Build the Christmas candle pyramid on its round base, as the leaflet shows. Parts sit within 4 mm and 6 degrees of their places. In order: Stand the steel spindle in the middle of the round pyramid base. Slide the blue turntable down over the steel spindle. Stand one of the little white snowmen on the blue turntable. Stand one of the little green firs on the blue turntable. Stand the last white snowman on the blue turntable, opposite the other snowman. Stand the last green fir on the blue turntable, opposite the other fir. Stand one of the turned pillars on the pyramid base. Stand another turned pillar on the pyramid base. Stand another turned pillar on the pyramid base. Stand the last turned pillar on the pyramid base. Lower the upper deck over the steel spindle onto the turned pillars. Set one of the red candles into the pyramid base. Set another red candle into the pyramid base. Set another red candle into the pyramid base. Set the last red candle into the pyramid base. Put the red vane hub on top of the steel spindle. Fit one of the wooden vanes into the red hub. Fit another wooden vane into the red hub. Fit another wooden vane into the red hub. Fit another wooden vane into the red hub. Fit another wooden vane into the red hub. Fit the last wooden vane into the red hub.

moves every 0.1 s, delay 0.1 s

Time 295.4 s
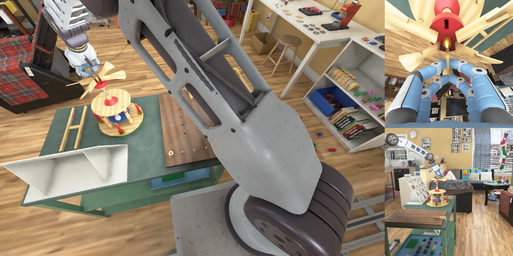C556 R389601393462586534434500425000t518491646i518507646m482505646r482495646e478508316

R500502500t500503499i500495498m500495498r500505498
Rt500499500i500501500m500501500r500499500
hold
Rt500499500i500501500
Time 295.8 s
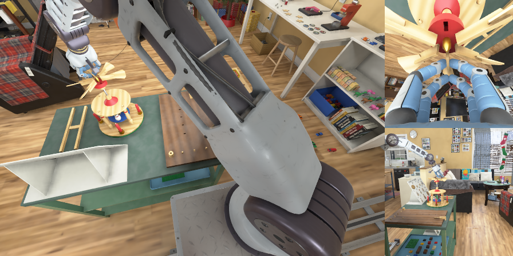C556 R389602393462586534434500425002t518490646i518508646m482506647r482494647e478509316

Rm500501500r500500499
Rt500497500i500503500m500502500r500498500
Rt500496500m500503500r500497500
Rt500497500i500503500m500503500r500496500
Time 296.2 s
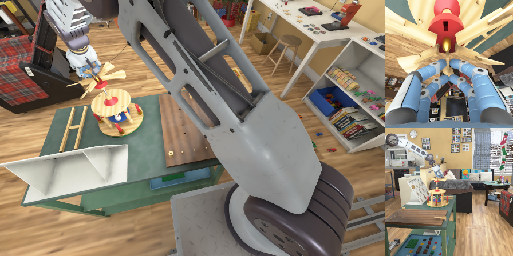C556 R389602393462586534434500425004t518489646i518509646m482508647r482493646e478509316

Rt500499500i500503500m500505500r500495500
hold
Ri500502500
Rm500502500
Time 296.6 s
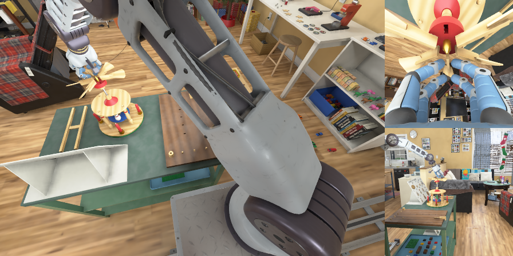C556 R389602393462586534434500425011t518485646i518513646m482512647r482488646e478509316

Rr500499500
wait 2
R500498500
R500495500t500498500i500503500m500502500r500497500
R501488501500501500500t500497500i500504500m500504500r500496500
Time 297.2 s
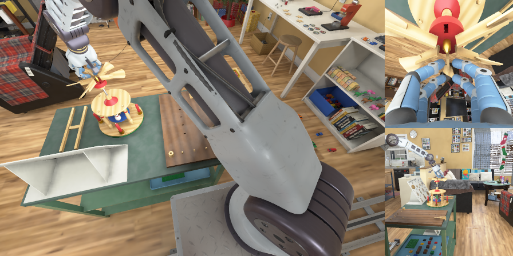C556 R389601393462586534434500425013t518485646i518514646m482514647r482486646e478509316

R503482502499502501500
R508477503495507504500
R513477506491514507500
R520479510487521510500
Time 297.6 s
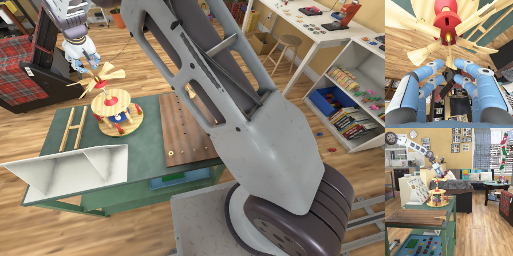C556 R391593395461586533428494431019t518483646i518518646m482518647r482482646e481505316

R527482513483526512500
R530483515480530514500
R531485515479532515500
R532486516479532515500
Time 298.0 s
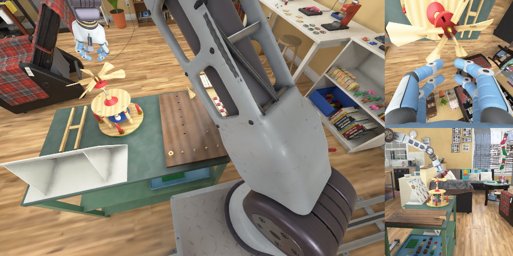C556 R401586399458586528412469464019t518482646i518518646m482518647r482482647e489500318

R532486515479532514500
R531487515479532513500
R531488515480532513500
R533491516480532514500
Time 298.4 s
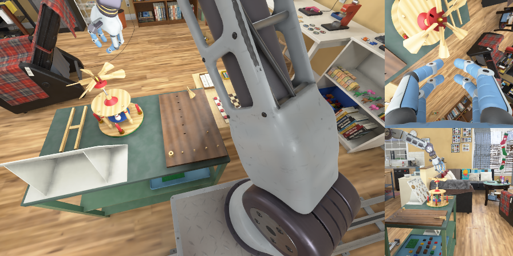C556 R416579407451584523421446529019t518482646i518518646m482518647r482482647e498496320

R533494516479532514500
R533498516479532513500
R533499515479532513500
R534500516479533513500
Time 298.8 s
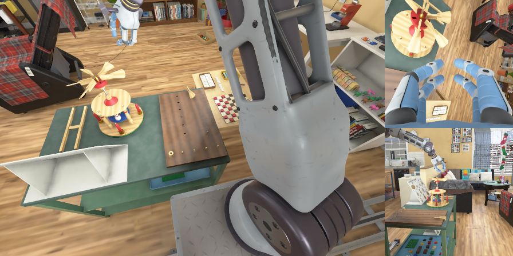C556 R429577413446581522453449572019t518482646i518518646m482518647r482482647e507493322

R534501516479533513500
R533501515479532513500
R532501515479532513500
R531503515479532513500
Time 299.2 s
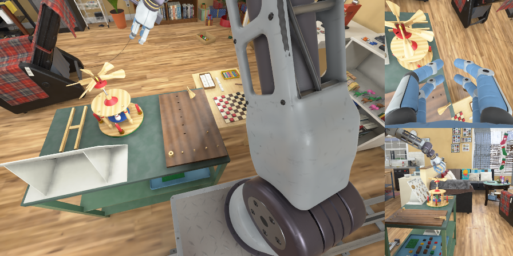C556 R443577420442577525504472596019t518482646i518518646m482518647r482482647e515491324

R530506514479532513500
R527510513479532513500
R525514511479532514500
R523518510479532514500
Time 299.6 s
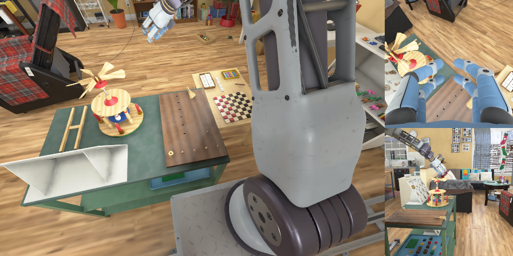C556 R457580427440574530557513581019t518482646i518518646m482518647r482482647e521491327

R521521509479533514500
R518524509480533514500
R516528507480532514500
R515530507480532514500
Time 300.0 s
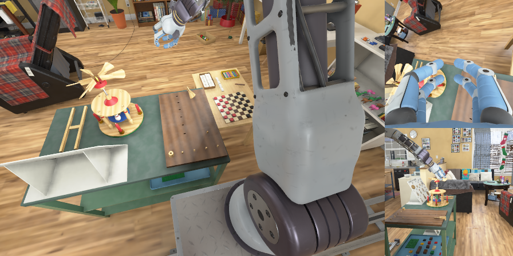C556 R465588430441572537579544542019t518482646i518518646m482518647r482482647e524493330

R514532506481532515500
R513533505481532515500
R513533506481533515500
R512533506481533516500
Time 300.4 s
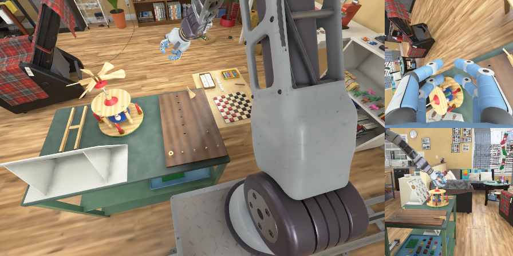C556 R472604434445571544571568480019t518482646i518518646m482518647r482482647e525498335

R512533506482533516500
R513533506483533516500
R513533505483532516500
R513533505483532517500
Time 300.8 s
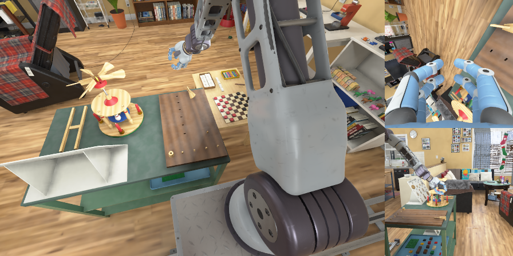C556 R478618436452571551530568434019t518482646i518518646m482518647r482482647e524504340

R512533506483533517500
R512533506484534517500
R512532506485534517500
R512532506485533517500
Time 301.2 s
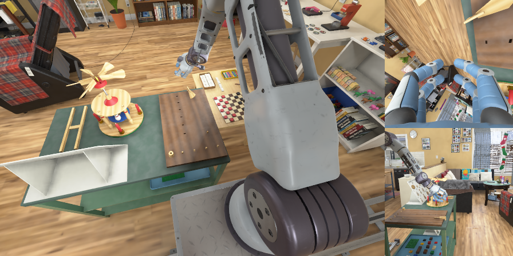C556 R484633439460573555475549417019t518482646i518518646m482518647r482482647e523512346

R513532506485533517500
R512532506486534517500
R512531506487533516500
R510526506489528514500
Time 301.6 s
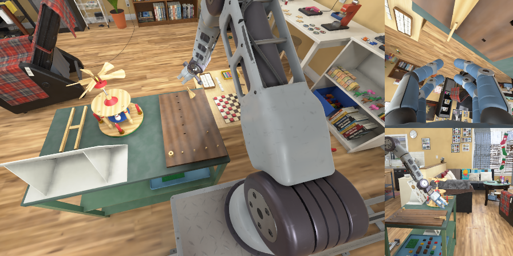C556 R489646441468576557431523431019t518482646i518518646m482518647r482482647e522521352

R508520505492522511500
R505513503495514507500
R503507501497508503500
R501502501
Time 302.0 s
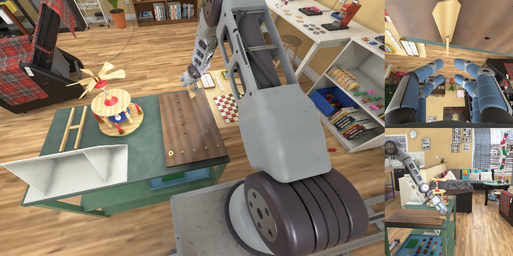C556 R493655443475579556409501458019t518482646i518518646m482518647r482482647e521528355

hold
hold
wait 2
R500505501
R500510501
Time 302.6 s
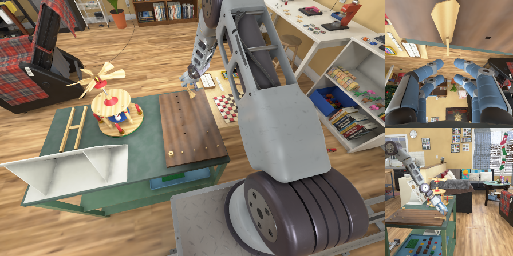C556 R493656443475579556409501459019t518482646i518518646m482518647r482482647e521529355

R500517502
R500520501t500501500i500499500m500498500r500502500
R500518501t500504500i500496500m500494500r500505500
R501511500500500501500
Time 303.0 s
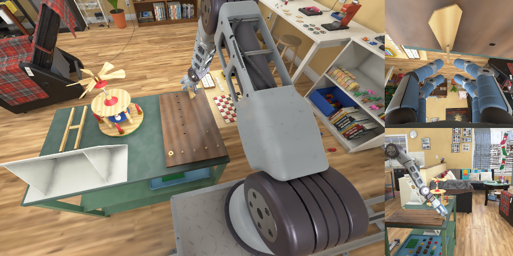C556 R493662444475579556409501459019t518483646i518518646m482518647r482482646e521534357

R501506500t500504500i500496500r500504500
Rt500503499i500495498m500494497r500505498
Rt500500501i500499500m500499500r500501500
Rt500501500i500499500m500498500r500502500
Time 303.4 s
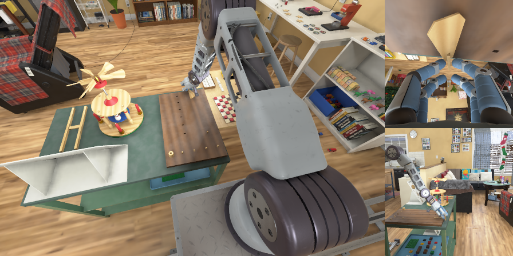C556 R493665444475579556409500459011t518487646i518514646m482513647r482487646e521537358

Rt500505498i500493498m500493498r500507498
Rt500502500i500499500m500498500r500501500
Rt500503501i500497501m500497501r500503501
Rt500497501i500503501m500498501
